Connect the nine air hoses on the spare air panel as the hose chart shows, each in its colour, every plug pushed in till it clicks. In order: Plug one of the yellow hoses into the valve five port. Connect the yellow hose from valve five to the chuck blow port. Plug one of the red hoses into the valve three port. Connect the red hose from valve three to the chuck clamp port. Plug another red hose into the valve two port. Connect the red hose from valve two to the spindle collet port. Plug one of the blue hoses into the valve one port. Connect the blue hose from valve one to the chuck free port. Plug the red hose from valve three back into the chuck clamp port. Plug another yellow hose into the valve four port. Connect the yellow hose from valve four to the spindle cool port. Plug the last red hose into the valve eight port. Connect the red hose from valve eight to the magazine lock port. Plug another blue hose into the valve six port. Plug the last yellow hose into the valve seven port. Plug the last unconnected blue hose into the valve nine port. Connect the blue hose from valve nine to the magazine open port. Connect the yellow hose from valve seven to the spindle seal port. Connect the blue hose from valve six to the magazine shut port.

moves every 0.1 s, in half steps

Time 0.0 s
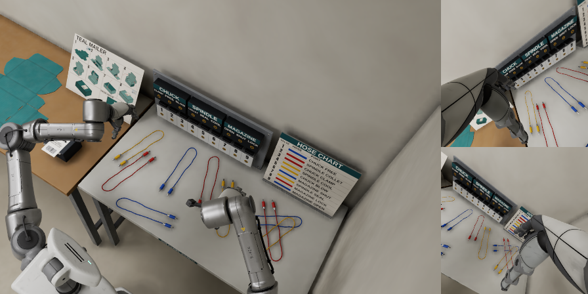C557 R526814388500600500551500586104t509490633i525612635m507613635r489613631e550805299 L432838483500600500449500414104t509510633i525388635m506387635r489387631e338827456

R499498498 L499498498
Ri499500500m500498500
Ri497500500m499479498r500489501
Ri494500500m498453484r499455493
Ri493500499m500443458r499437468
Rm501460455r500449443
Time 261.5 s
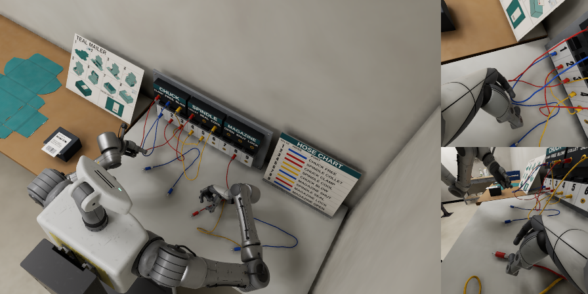C557 R513921440447576464444500583012t516531622i518571624m507547580r489543571e556878352 L444900494584555503548430448012t516469622i518429623m507453580r489456571e352901437

hold
R497500497
R482510489
R467522478500498500500
R459532474
R461538475500498500500
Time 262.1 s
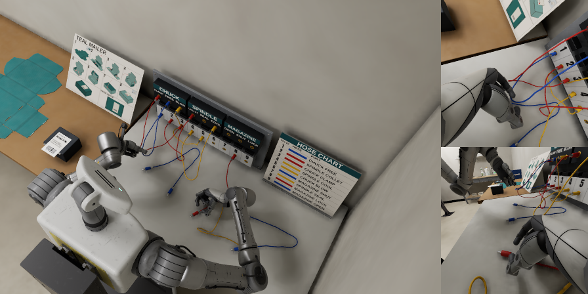C557 R508925437447576463443500582012t516531622i518571624m507547580r489543571e554881349 L444899493584555503548430448012t516469622i518429623m507453580r489456571e352901437

R472534480
R483528487
R491516493
hold
hold
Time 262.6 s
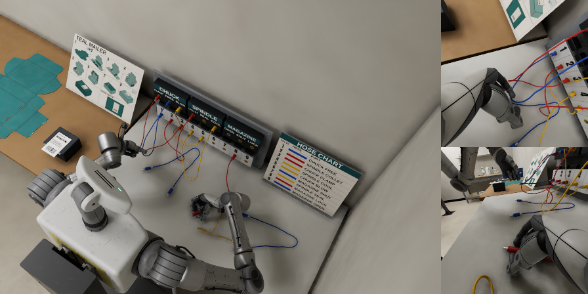C557 R504931434447576463442500582011t517531622i518570624m507547580r489543571e551883347 L444899493584555503548430448012t516469622i518429623m507453580r489456571e352901437

R499504498t500502501i500496500
Rt501504501i500495500
Ri500495500
Rt500504500i500495500
Rt501504500i501495500
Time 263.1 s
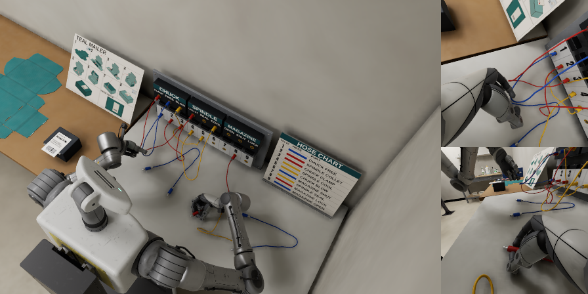C557 R504931434447576463442500582004t517535622i519564624m507547580r489543571e552883347 L444899493584555503548430448012t516469622i518429623m507453580r489456571e353901437

Ri501495500
Rt500501500i500498499
Rt501507498i501493496m500500498r500501498
Rt501513496i502488493m500500496r500500497
Rt501515496i502486493r500500497
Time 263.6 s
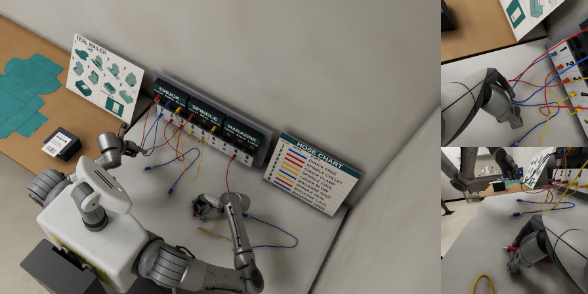C557 R504931434447576463442500582001t517536621i519561623m507547577r489544569e551883347 L444899493584555503548430448012t516469622i518429623m507453580r489456571e352901437

Rt501514496m500500497r500500497
Rt501513496m500500497r500500497
Rt501513496m500500497r500500497
Rt501513496m500500497r500501497
Rt501513496m500500497r500501497
Rt501513496m500500497r500501497
R500488500498504499500t501513496m500500497
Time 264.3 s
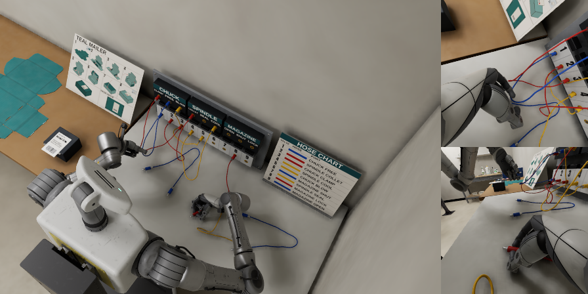C557 R504931434447576463442500582001t517537621i519561623m507547571r489545562e551883347 L444899493584555503548430448012t516469622i518429623m507453580r489456571e352901437

R505464504497510497500t501513496m500500497r500501498
R515436512493522496500t501511497i502490495m500501498
R526416520489536495500t501510497i502491495r500502499
R532414526485546494500t501511497i502489495m500501499
R536426529481552493500t501513496i502488494
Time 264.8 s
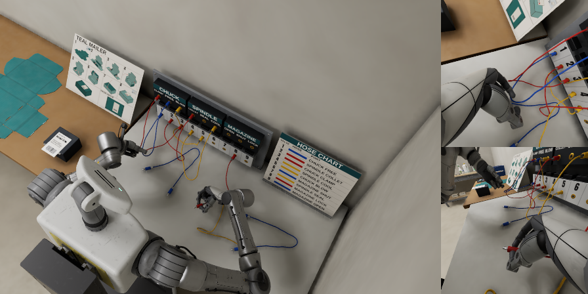C557 R509915439443576470464510593002t517537622i519561623m507548568r489547560e557878344 L444899493584555503548429448012t516469622i518429623m507453580r489456571e352901437

R537442531481554495500t501513495i502487493
R537452531480556497500t501514495i503486493
R537456531482556499500t501514495
R537458531481556501500t501514496
R535458530481556503500t501514495
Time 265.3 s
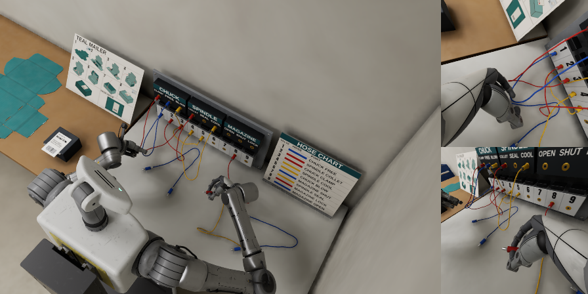C557 R518902448433573488513528595001t518537622i521561624m507548568r489547560e560873342 L444899494584555503548430448012t516469622i518429623m507453580r489456571e352901437

R536460529480556505500t501514495
R534462528480554505500
R532464526481554507500
R531466523483554510500
R532468521482556512500
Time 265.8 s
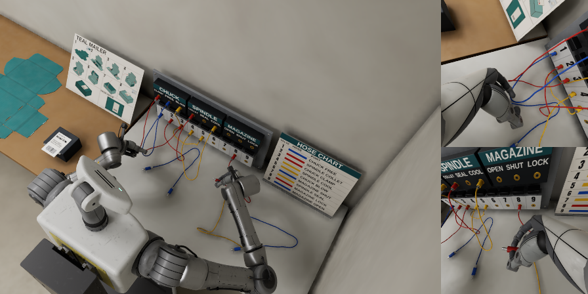C557 R528893456428569510553545572001t518538622i521561624m507548568r489547560e561872347 L444899494584555503548430448012t516469622i518429623m507453580r489456571e352901437

R530468521484556514500
R528470518485554517500
R527474516487554517500
R525474515488554520500
R523476513490554520500
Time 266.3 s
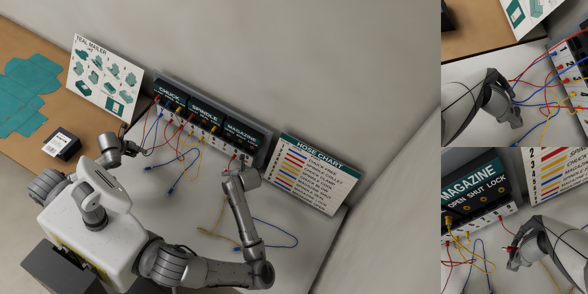C557 R536885462430560538571562532001t518538622i521561624m507548568r489547560e560873352 L444899494584555503548430448012t516469622i518429623m507453580r489456571e352901437

R522478510492554521500
R521482508494554521500
R519482507496554524500
R519484507497554524500
R517484507500554523500
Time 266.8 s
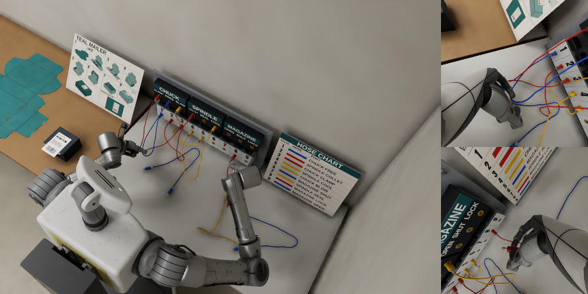C557 R542880466444549567563578495001t518538622i521561624m507548568r489547560e555878356 L444899493584555503548430448012t516469622i518429623m507453580r489456571e352901437

R518486511504554522500
R522488518506552522500
R529500531505544518500
R537512547505532512500
R537520556504518507500
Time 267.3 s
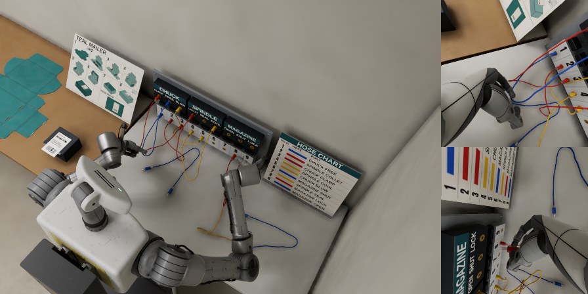C557 R551879474469538587542588476001t518538622i521561624m507548568r489547560e548884363 L444899493584555503548430448012t516469622i518429623m507453580r489456571e352901437

R532522550501508502500
R520514533t504514495
R509506513t504514495
Rt504512496i500488494
Rt504507498i499492496
